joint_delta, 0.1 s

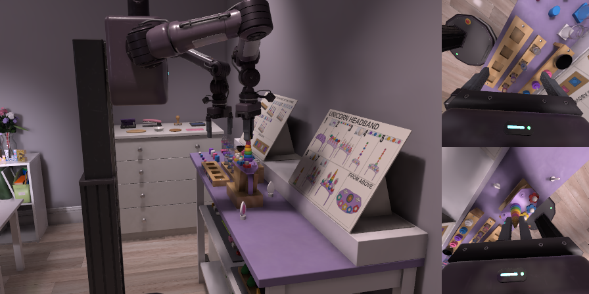R joints 105 22 -111 109 -71 8 38, 416 -54 240, 0 0 -100, -68 -74 0, 15. L joints 106 68 -125 119 -69 -5 78, 383 305 183, 0 0 -100, 87 50 0, 110. Torso joints 847. Base. Camera 57 -1337 514, 19 95 -23, 98 -20 -1

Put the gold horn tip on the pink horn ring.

R506497493500507505756485 L500500500500500500500500 B500500500
